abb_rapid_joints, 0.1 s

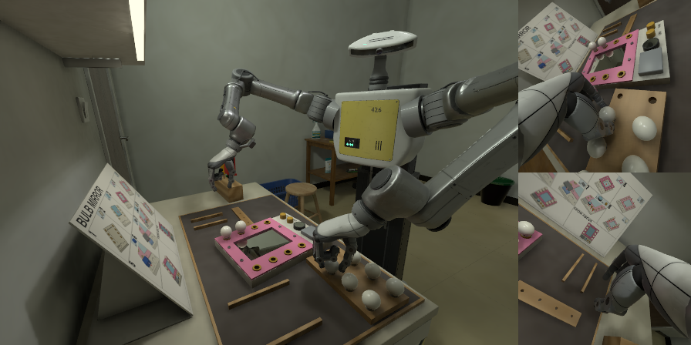R joints 105 75 -115 114 -120 53 -92, 592 -302 120, 0 0 -100, 97 -24 0, 25, tips 14 22 134, 16 79 135, 7 47 80, -11 43 71. L joints 99 64 -135 112 10 0 82, 586 181 48, 0 0 -100, -52 85 0, 15, tips 15 -28 134, 17 -72 135, 7 -47 78, -11 -43 69. Torso joints 685. Base. Camera 1000 444 426, -59 -75 -29, -77 63 -5
T_ROB_R: MoveAbsJ [104.7,75.0,-114.7,114.0,-119.8,52.6,-91.7], vmax, fine, tool0;
T_ROB_R: g_MoveTo 25.2;
T_ROB_R: Set_thumb [13.8,21.7,133.9];
T_ROB_R: Set_index [16.2,79.3,135.2];
T_ROB_R: Set_middle [7.0,46.8,79.8];
T_ROB_R: Set_ring [-10.7,43.5,71.1];
T_ROB_L: MoveAbsJ [99.4,63.5,-134.8,112.2,9.7,0.0,81.9], vmax, fine, tool0;
T_ROB_L: g_MoveTo 14.7;
T_ROB_L: Set_thumb [14.9,-28.3,133.7];
T_ROB_L: Set_index [16.7,-71.8,135.2];
T_ROB_L: Set_middle [6.8,-46.6,77.9];
T_ROB_L: Set_ring [-10.8,-43.3,69.3];
Set_torso [685.0];
Set_base [0.0,0.0,0.0];

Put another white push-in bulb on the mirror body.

T_ROB_R: g_MoveTo 25.4;
T_ROB_R: Set_thumb [13.8,21.1,134.1];
T_ROB_R: Set_index [16.1,79.4,135.2];
T_ROB_R: Set_middle [7.0,46.8,79.4];
T_ROB_R: Set_ring [-10.7,43.4,70.9];
T_ROB_L: MoveAbsJ [100.2,63.6,-135.3,112.4,9.9,0.1,82.0], vmax, fine, tool0;
T_ROB_L: g_MoveTo 0.0;
T_ROB_L: Set_thumb [16.8,-51.8,126.5];
T_ROB_L: Set_index [19.7,-49.2,127.6];
T_ROB_L: Set_middle [6.8,-46.6,75.0];
T_ROB_L: Set_ring [-10.8,-43.3,66.3];
